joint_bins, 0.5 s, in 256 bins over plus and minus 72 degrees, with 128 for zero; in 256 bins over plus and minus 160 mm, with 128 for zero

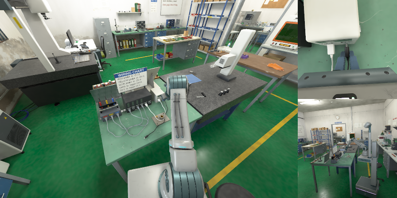R joints 11 55 -10 79 44 31 -67, 735 -149 49, 40 13 -91, 30 -96 0, 11. Torso joints 580. Base. Head -10 42. Camera 7 135 748, 73 -13 -67, -17 -98 0

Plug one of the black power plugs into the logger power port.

125 133 125 118 129 132 133 0 128 128 128 128 128 128
